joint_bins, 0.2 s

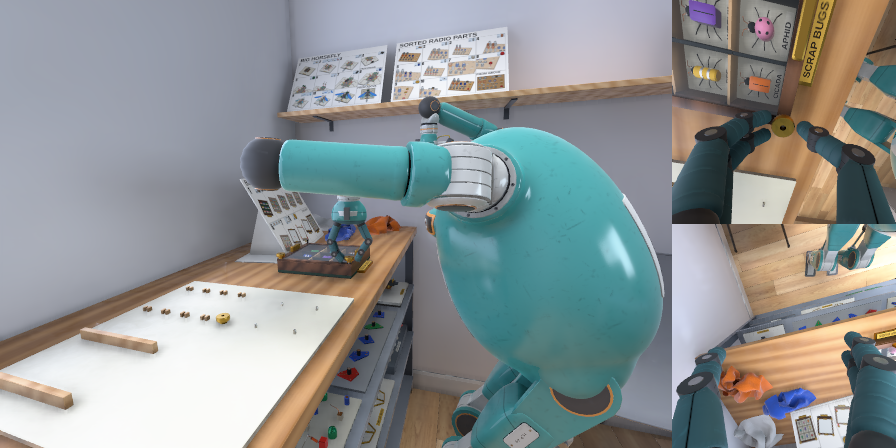R joints 143 116 -84 129 124 -110 -42, 291 -358 245, 0 0 -100, 0 100 0, 126, tips 0 -75 146, 12 74 147, -12 74 147. L joints 108 55 -73 126 -85 89 -65, 371 80 61, 1 2 -100, -94 -34 -1, 28, tips 0 23 145, 12 -22 146, -12 -22 147. Torso joints 415. Base. Camera -43 822 299, 51 -84 -17, -86 -52 -3

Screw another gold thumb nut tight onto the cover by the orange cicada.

128 128 128 128 128 128 128 255 128 128 128 128 128 128 128 128 128 131 128 125 126 131 126 208 59 128 129 128 128 128 128 128 128 128 128 128 128 128
